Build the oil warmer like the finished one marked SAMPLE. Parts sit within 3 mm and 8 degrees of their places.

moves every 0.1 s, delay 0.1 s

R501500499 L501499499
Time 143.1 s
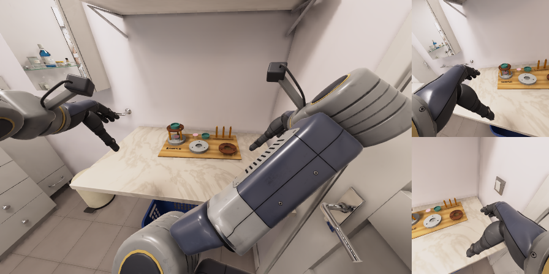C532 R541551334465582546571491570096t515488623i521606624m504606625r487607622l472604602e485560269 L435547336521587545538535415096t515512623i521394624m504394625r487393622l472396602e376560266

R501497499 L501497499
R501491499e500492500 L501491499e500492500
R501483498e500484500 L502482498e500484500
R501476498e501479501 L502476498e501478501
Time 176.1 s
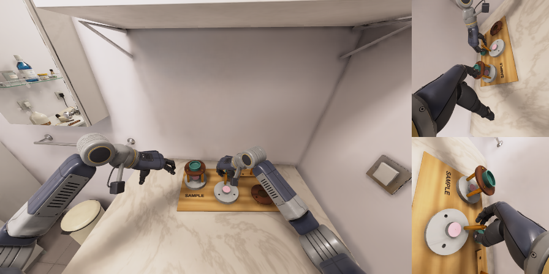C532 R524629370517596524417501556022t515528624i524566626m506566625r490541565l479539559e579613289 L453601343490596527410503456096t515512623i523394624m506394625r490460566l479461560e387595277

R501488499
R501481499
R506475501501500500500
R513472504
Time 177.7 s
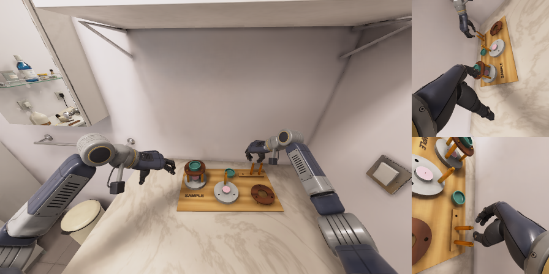C532 R562619388518594528417500556023t515528624i524566626m506566625r490540566l479539559e589601292 L453601343490596527410503456096t515512623i523394624m506394625r490460566l479461560e386595277

hold
hold
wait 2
R500501499
R500505499
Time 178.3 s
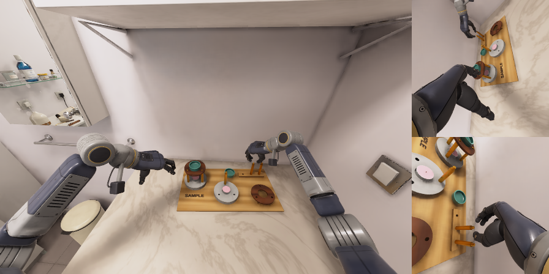C532 R563620388519594528417500556023t515528624i524566626m506566625r490540566l479539559e589601292 L453601343490596527410503456096t515512623i523394624m506394625r490460566l479461560e386595277

R500511499
R500517499500499499500
R500519499
R500518498500500500500
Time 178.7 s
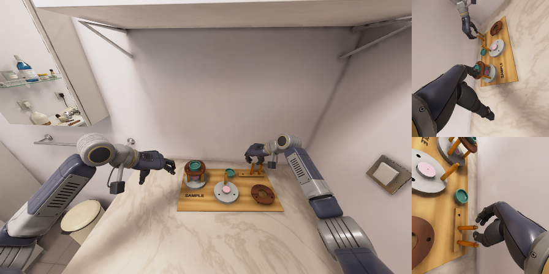C532 R563625388519594528417500555023t515528624i524566626m506566625r490540566l479539559e588603291 L453601343490596527410503456096t515512623i523394624m506394625r490460566l479461560e386595277

R500512498
R500506499
hold
R500500499
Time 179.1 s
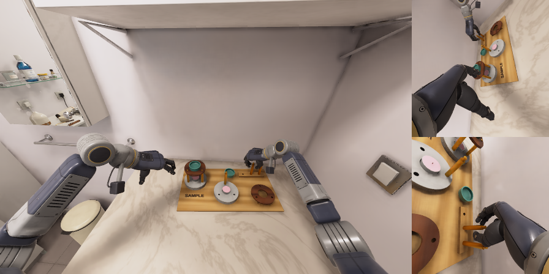C532 R563631388519594528417500555023t515528624i524566626m506566625r490540566l479539559e587606290 L453601343490596527410503456096t515512623i523394624m506394625r490460566l479461560e386595277

Rt500503500i500495500m500496500
Rt500504500i500494500m500495500
Ri500494500m500495500
Rt500503501i500494500m500495500
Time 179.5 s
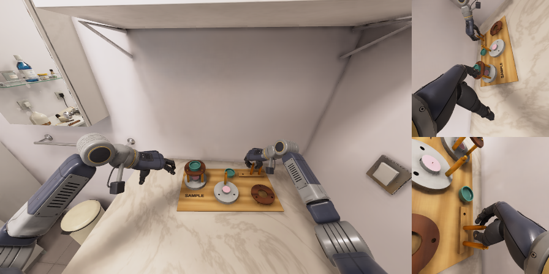C532 R563631388519594528417500555014t515531624i524560626m506561625r490540566l479539559e587606290 L453601343490596527410503456096t515512623i523394624m506394625r490460566l479461560e386595277

Rt500503501i500494500m500495500
Rt500504500i500494500m500495500
Rt500506500i500493500m500495500
Rt500502499i500498499m500499499
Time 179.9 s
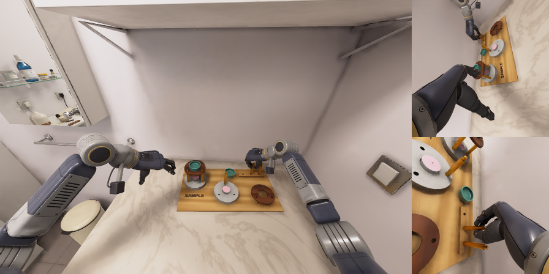C532 R563631388519594528417500555007t515533625i524555626m506556626r490540566l479539559e587606290 L453601343490596527410503456096t515512623i523394624m506394625r490460566l479461560e386595277

Rt500504499i499498499m500499499r500500499
R500497499r500501498l500500499
R500494499l500500498
R500489499r500500498
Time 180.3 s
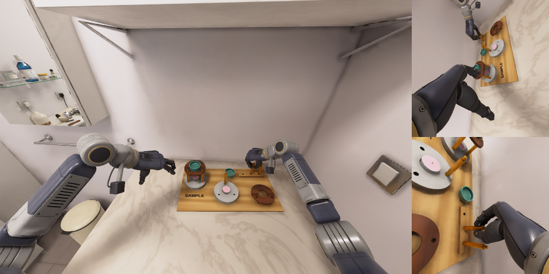C532 R563630388519594528417501555007t515534625i524555626m506556625r490541564l479539558e587606290 L453601343490596527410503456096t515512623i523394624m506394625r490460566l479461560e386595277

R500485498e504492503
R497482496
R492481493
R482480486
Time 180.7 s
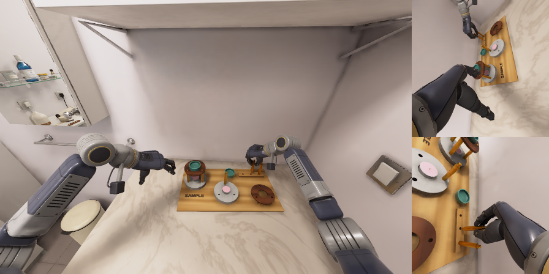C532 R561623387519594528417500555007t515534625i524555626m506556625r491540563l479539557e588603291 L453601343490596527410503456096t515512623i523394624m506394625r490460566l479461560e386595277

R472482479499500501500
R465488474
R461493471
R459497469499500500500
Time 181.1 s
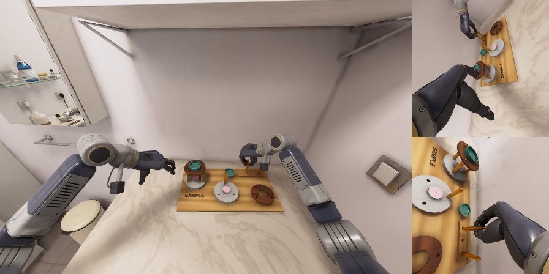C532 R549618378518594527417500555007t515534625i524555626m506556625r491540563l479539557e588605290 L453601343490596527410503456096t515512623i523394624m506394625r490460566l479461560e386595277

R459499469e493509498
R459499470499500501500
R459500470
R460503471499500501500
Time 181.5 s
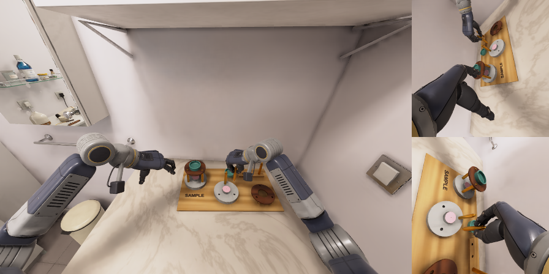C532 R531617365518595526417500556007t515534625i524555626m506556625r491540563l479539557e584610289 L453601343490596527410503456096t515512623i523394624m506394625r490460566l479461560e387595277

R463508472498500501500
R471512478
R481514485
R491512492
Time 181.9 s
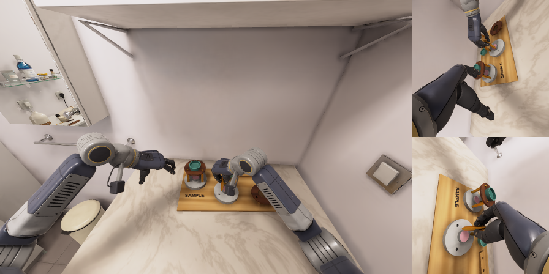C532 R516622354517595525417501556007t515534625i524555626m506556626r491540563l479539557e578615287 L453601343490596527410503456096t515512623i523394624m506394625r490460566l479461560e387595277

R497507496
R500503499
hold
hold
